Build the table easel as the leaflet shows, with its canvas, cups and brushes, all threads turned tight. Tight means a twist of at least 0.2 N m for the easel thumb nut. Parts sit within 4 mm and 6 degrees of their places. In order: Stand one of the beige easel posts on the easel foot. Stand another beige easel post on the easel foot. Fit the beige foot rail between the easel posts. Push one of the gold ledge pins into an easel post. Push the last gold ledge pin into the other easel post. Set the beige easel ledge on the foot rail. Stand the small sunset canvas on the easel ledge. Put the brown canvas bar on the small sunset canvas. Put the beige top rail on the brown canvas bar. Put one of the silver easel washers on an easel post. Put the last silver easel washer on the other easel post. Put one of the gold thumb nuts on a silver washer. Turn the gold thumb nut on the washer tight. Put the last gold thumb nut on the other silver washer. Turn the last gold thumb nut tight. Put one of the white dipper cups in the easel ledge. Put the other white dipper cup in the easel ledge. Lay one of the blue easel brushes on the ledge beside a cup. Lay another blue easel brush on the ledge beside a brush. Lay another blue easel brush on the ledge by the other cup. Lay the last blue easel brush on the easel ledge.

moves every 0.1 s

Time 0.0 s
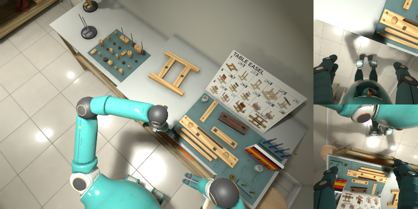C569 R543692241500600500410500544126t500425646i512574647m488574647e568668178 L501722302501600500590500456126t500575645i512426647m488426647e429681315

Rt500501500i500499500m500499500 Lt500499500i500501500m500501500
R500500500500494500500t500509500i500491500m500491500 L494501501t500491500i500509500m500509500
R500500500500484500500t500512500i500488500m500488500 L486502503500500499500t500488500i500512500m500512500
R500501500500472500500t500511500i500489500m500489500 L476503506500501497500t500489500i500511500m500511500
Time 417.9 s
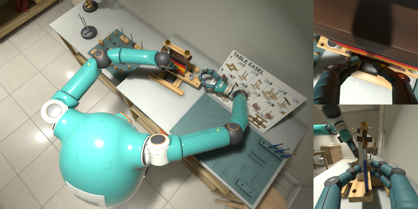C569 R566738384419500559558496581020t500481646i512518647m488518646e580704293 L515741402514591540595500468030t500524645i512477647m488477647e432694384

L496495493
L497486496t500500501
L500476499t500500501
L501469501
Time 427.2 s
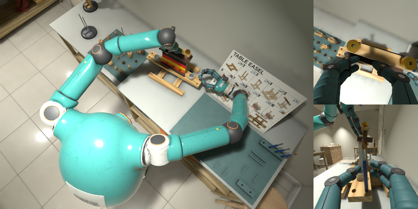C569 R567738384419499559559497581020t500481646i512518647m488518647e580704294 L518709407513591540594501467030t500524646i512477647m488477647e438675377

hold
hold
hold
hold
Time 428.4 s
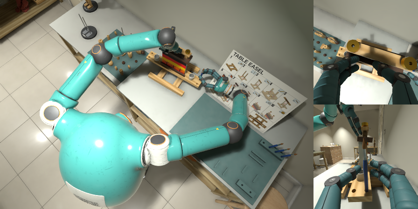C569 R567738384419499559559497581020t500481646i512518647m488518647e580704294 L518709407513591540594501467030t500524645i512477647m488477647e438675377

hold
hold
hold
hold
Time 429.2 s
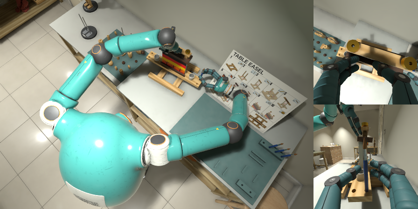C569 R567738384419499559559497581020t500481646i512518647m488518647e580704294 L518709407513591540594501467030t500524645i512477647m488477647e438675377

hold
hold
hold
hold
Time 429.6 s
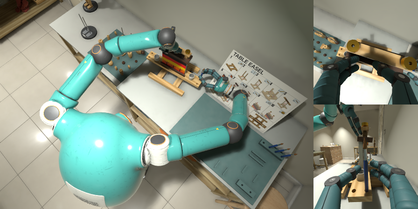C569 R567738384419499559559497581020t500481646i512518647m488518647e580704294 L518709407513591540594501467030t500524646i512477647m488477647e438675377

hold
hold
hold
R502500499
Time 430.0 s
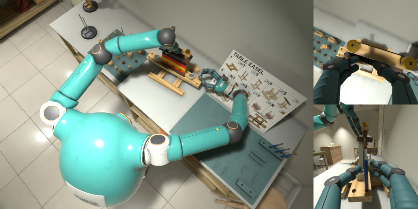C569 R567738384419499559559497581020t500481646i512518647m488518647e580704294 L518709407513591540594501467030t500524646i512477647m488477647e438675377

R510501494t500498500i500502500m500502500
R518501488501501500500
R523502482501505499500
R525504477503510500500
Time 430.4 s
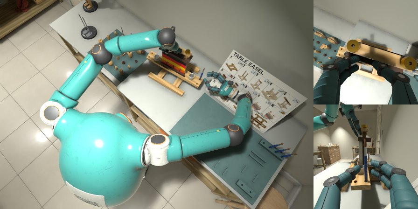C569 R575738378422499563563495578024t500479646i512520647m488520647e580704291 L518709407514591540594501467030t500524646i512477647m488477647e438675377

R528508469507511501500
R531511462509510501500
R534511459510512502500 Lt500502500
R534510458510515504500
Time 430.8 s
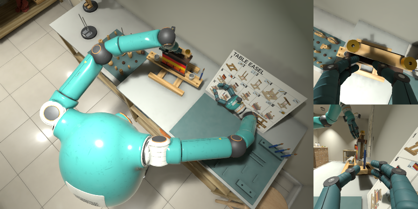C569 R589742362434489575575487564024t500479646i512520647m488520647e582706280 L518709407514591540594501467030t500524646i512477647m488477647e438675377

R533509458507519505500
R531508457504522506500e500489469
R530506456502526506500e499480469
R529506456500528506500e498477472
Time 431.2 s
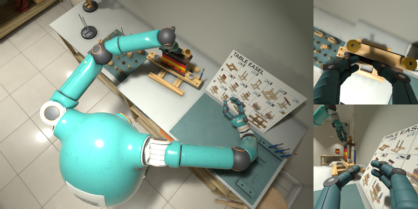C569 R601744346460480589592489539024t500479646i512520647m488520647e582702267 L518709407513591540594501467030t500524645i512477647m488477647e438676377

R528505456498528506500e497475477
R526505456497528506500
R526505455497529505500
R525506455496529504500
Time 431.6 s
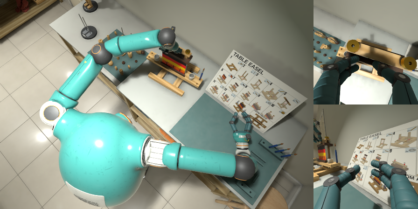C569 R613746326502482598600497498024t500479646i512520647m488520647e580691258 L518709407513591540594501467030t500524645i512477647m488477647e438675377

R526504455496528503500
R526504455496528503500
R525505455496528503500
R525506455495527503500
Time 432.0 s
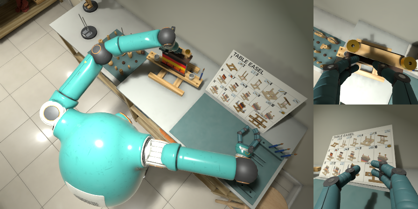C569 R626748304547490588588499453024t500479646i512520647m488520647e579684255 L518709407514591540594501467030t500524645i512477647m488477647e438675377

R526506456495527503500
R527506457495528503500
R526506460496527502500
R525507464496525502500
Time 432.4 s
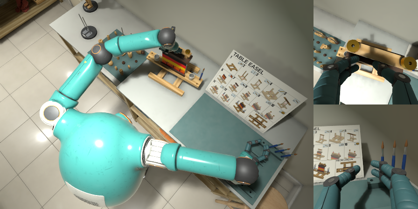C569 R638750285578496563563498422024t500479646i512520647m488520647e578681254 L518709407514590540594500467030t500524645i512477647m488477647e438675377

R520505476497520502500
R516503488498515501500
R514501498499508500500
R513501504499503500500
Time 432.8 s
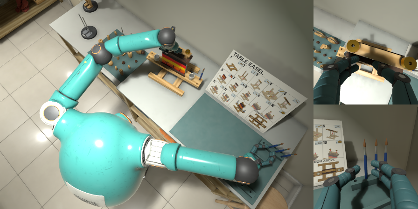C569 R645751280588499548548497412024t500479646i512520647m488520647e578681255 L518709407514591540594501467030t500524645i512477647m488477647e438675377

R508500504
hold
hold
R500500501
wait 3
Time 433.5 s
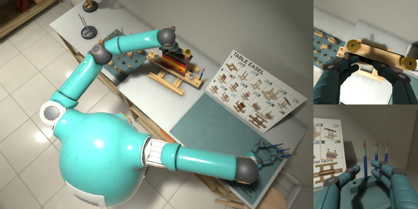C569 R647751281588499547547496412024t500479646i512520647m488520647e578681255 L518709407514590540594501467030t500524645i512477647m488477647e438675377

R506500504
R512501508
R513501508
R511501507500500501500
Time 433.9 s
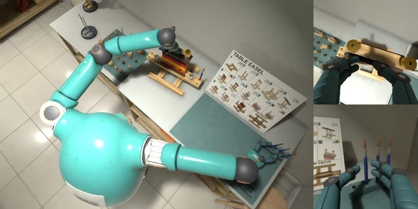C569 R651752283588499548547496412024t500479646i512520647m488520647e578682255 L518709407514591540594501467030t500524645i512477647m488477647e438675377

R510500506
R509500506 Lt500501501
R506500504
hold
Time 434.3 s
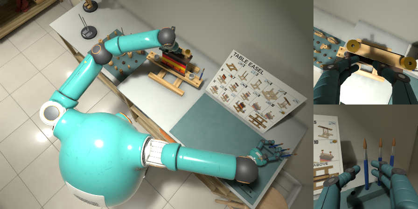C569 R654752285588499548547497412024t500479646i512520647m488520647e578682255 L518709407514590540594501467030t500524646i512477647m488477647e438675377

hold
hold
Rt500506500i500494500m500494500
hold
Rt500506500i500494500m500494500
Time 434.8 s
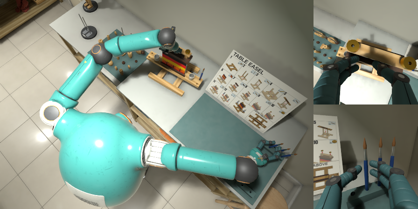C569 R654751285588499547547497412015t500483646i512515647m488516647e578682256 L518709407514590540594500467030t500524646i512477647m488477647e438675377

Rt500506499i500493499m500494499
Rt500506499i500494499m500494499 Lt500502500
Rt500506500i500494500m500494500
Rt500501500i500499500m500498500
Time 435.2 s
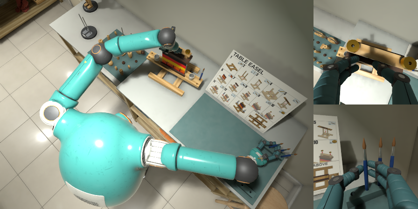C569 R654751285588499547547497412006t500488646i512511647m488511647e578682256 L518709407514590540594500467030t500524646i512477647m488477647e438675377

Rt500503499i500497499m500498499
Rt500506497i500495498m500496498
Ri500496498
Rt500507497i500494498m500495498
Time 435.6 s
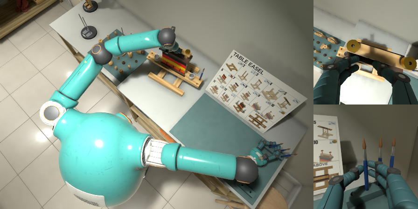C569 R654751285588499547547497412005t500488646i512510647m488511647e578682256 L518709407514590540594501467030t500524645i512477647m488477647e438675377

hold
hold
R500492500
R500483500
R497482502501496500500
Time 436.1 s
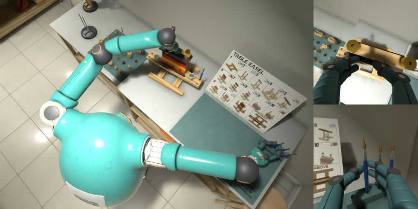C569 R654748285588499547547497412005t500488646i512510647m488511647e578679256 L518709407513591540594501467030t500524645i512477647m488477647e438675377

R493487506502491502500
R483488514504486504500
R472487524507483506500
R465488531509482507500
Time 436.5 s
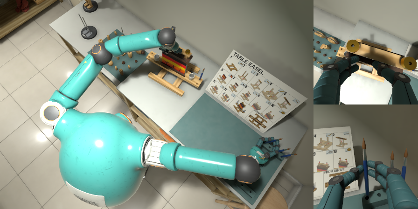C569 R647742292578501563563505422005t500488646i512510647m488511647e576673256 L518709407513590540594501467030t500524645i512477647m488477647e438675377

R462489534510483507500
R462490536510484507500
R463490537510485507500
R463491537510486506500
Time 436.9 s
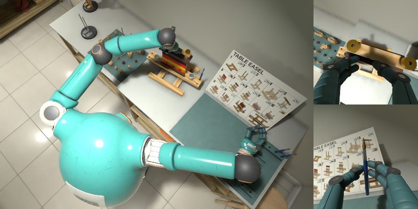C569 R630738308561498579578523441005t500488646i512510647m488511647e574669256 L518709407513591540594501467030t500524645i512477647m488477647e438675377

R463492538509486505500
R464492539509487504500
R465492539508488503500
R465492539507488501500
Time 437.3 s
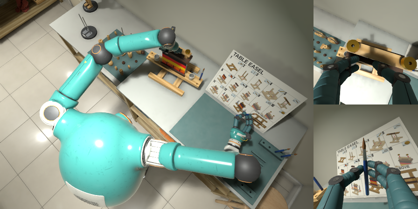C569 R614735324545490589585534460005t500488646i512510647m488511647e575670257 L518709407513590540594501467030t500524645i512477647m488477647e438675377

R465493540505487499500
R465494540503488497500
R465494539502488495500
R464494539500488493500
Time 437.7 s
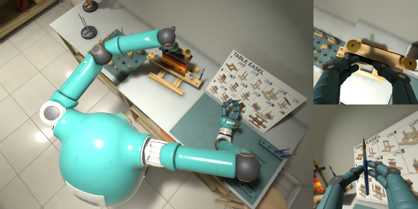C569 R600732340531485594591534476005t500488646i512510647m488511647e576674258 L518709407513590540594501467030t500524645i512477647m488477647e438675377

R463494539498488491500
R463495538496488490500
R463496538495487489500
R462495537494486487500
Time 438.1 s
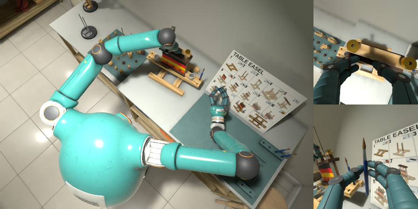C569 R581730359509486599598518494005t500488646i512510647m488511647e578678259 L518709407513590540594501467030t500524645i512477647m488477647e438675377

R462496536493486487500
R463496533492485488500
R466497529493484489500 Lt500501501
R476500521495486492500
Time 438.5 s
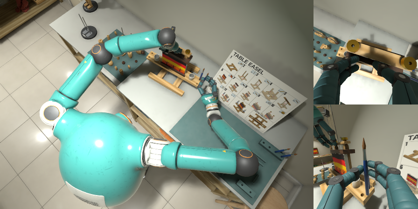C569 R565729373485497599599501515005t500488646i512510647m488511647e579681261 L518709407513590540594501467030t500524645i512477647m488477647e438675377

R487504513497489495500
R494509505498494498500
R498512501
R500508500
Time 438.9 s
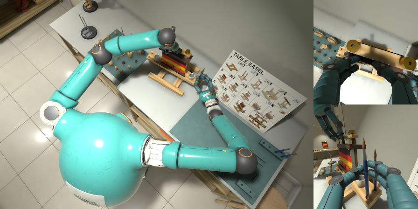C569 R561732377475501597597497525005t500488646i512510647m488511647e580685263 L518709407514590540594500467030t500524646i512477647m488477647e438675377

R500503500500499500500 Lt500502500
hold
hold
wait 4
R501500500
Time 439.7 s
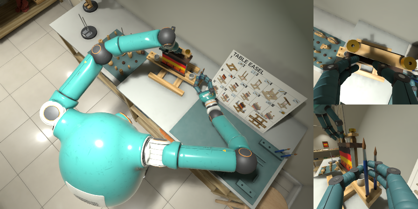C569 R561733377474501597597498526005t500488646i512510647m488511647e580685263 L518709407514591540594501467030t500524646i512477647m488477647e438675377

R502500501
hold
hold
R500500500
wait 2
R500502500500500501500
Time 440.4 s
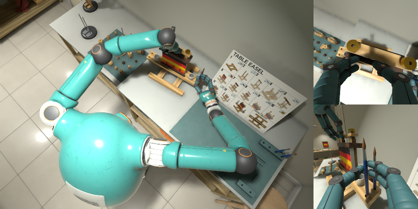C569 R561733377474501597597498526005t500488646i512510647m488511647e580686263 L518709407514591540594501467030t500524646i512477647m488477647e438675377

R499503500
R499504501501500501500e501502504
R499504501
R500502501
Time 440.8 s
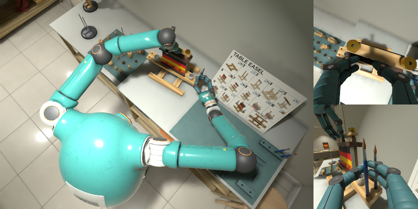C569 R561734377474500597597499526005t500488646i512510647m488511647e581687265 L518709407514590540594501467030t500524646i512477647m488477647e438675377

R501503500
R500502500
R500502500
hold
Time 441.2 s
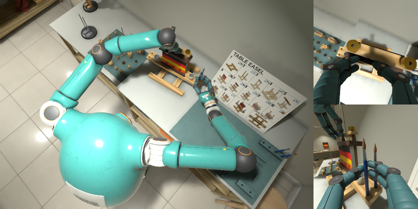C569 R561735377474500597597499526005t500488646i512510647m488511647e581687265 L518709407514591540594501467030t500524646i512477647m488477647e438675377

hold
R500501500
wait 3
R500503500t500509496i500492496m500493497
R500505500t500511496i500490496m500491497
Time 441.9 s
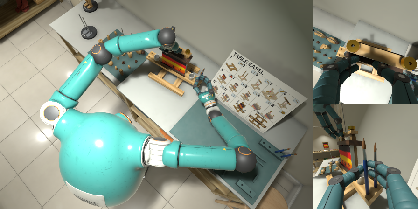C569 R561736377474500597597499526005t500488646i512510647m488511647e581688265 L518709407514591540594501467030t500524646i512477647m488477647e438675377

R500506501501500500500
R500505501
R500504500t500511495
hold
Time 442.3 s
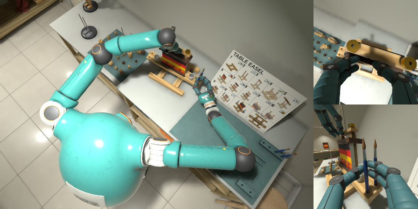C569 R561738377474499597597498526004t500489646i512510647m488511647e581690265 L518709407514591540594501467030t500524646i512477647m488477647e438675377

R500502500
hold
hold
hold
Rt500505498i500495498m500495498
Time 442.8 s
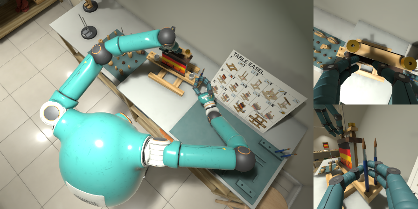C569 R561738377474499597597498526004t500489645i512510647m488511647e581690265 L518709407514591540594501467030t500524646i512477647m488477647e438675377

Rt500499500i500499500m500499500 Lt500501500
Rt500499500i500502500m500502500
Rt500498500i500503500m500503500
Rt500497500i500504500m500504500
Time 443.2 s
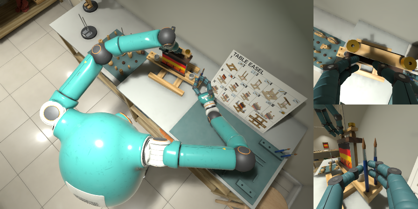C569 R561738377474499597597498526009t500486646i512512647m488513647e581690265 L518709407514591540594501467030t500524645i512477647m488477647e438675377

Rt500494500i500507500m500506500
hold
hold
hold
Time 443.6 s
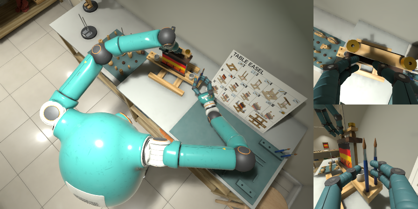C569 R561738377474499597597498526019t500481646i512518647m488518647e581690265 L518709407513591540594501467030t500524645i512477647m488477647e438675377

hold
hold
hold
hold
